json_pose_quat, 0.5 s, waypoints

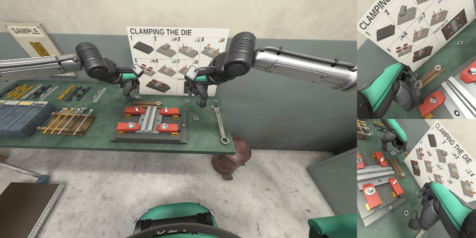R 476 -100 132, 0 0 -100, 92 40 0, 23, tips 16 20 106, 17 74 107, 6 43 74, -10 40 66, -21 39 60. L 560 136 99, 2 0 -100, -97 22 -1, 11, tips 17 -28 106, 18 -63 108, 6 -45 64, -10 -42 58, -22 -41 52. Base. Camera 143 -8 427, 64 -7 -76, -9 -100 1
{"right": {"position": [0.476, -0.100, 0.132], "rotation": [0.001, -0.550, -0.835, 0.000], "gripper": 0.023, "thumb": [0.016, 0.020, 0.106], "index": [0.017, 0.074, 0.107], "middle": [0.006, 0.043, 0.074], "ring": [-0.010, 0.040, 0.066], "little": [-0.021, 0.039, 0.060]}, "left": {"position": [0.560, 0.136, 0.099], "rotation": [0.007, -0.624, 0.782, -0.004], "gripper": 0.011, "thumb": [0.017, -0.028, 0.106], "index": [0.018, -0.063, 0.108], "middle": [0.006, -0.045, 0.064], "ring": [-0.010, -0.042, 0.058], "little": [-0.022, -0.041, 0.052]}, "base": [0.000, 0.000, 0.000]}

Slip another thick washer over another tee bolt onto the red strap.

{"right": {"rotation": [0.008, -0.550, -0.835, -0.002], "gripper": 0.024, "thumb": [0.017, 0.019, 0.106], "middle": [0.006, 0.044, 0.073]}, "left": {"position": [0.516, 0.145, 0.082], "rotation": [0.002, -0.659, 0.752, 0.000], "gripper": 0.007, "thumb": [0.017, -0.030, 0.105], "index": [0.019, -0.059, 0.107], "ring": [-0.010, -0.041, 0.058], "little": [-0.021, -0.040, 0.053]}}
